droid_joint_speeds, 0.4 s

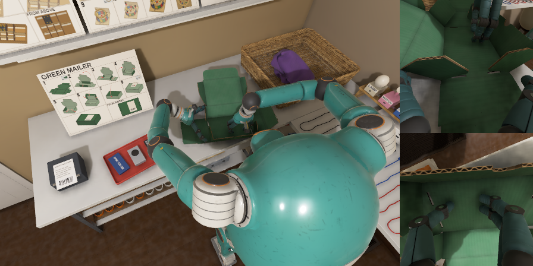R joints 68 41 -72 109 59 -85 5, 407 -81 21, 14 0 -99, 22 97 3, 46, tips 0 -32 146, 12 31 147, -12 32 147. L joints 63 28 -55 41 124 -82 -16, 489 45 19, -34 -79 -50, -92 39 1, 126, tips 0 101 126, 12 -101 130, -12 -102 129. Torso joints 477. Base. Camera -119 346 936, 52 -22 -83, -37 -93 2

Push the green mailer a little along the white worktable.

[0.00, 0.00, 0.00, 0.00, 0.00, 0.00, 0.00, 0.63, 0.000, 0.000, 0.000, 0.000, 0.000, 0.000, 0.000, 0.000, 0.000, -0.16, 0.23, -0.08, 0.55, 0.06, 0.30, 0.22, 0.00, 0.000, 0.000, 0.000, 0.000, -0.002, 0.001, 0.000, 0.000, 0.000, 0.001, 0.000, 0.000, 0.000]
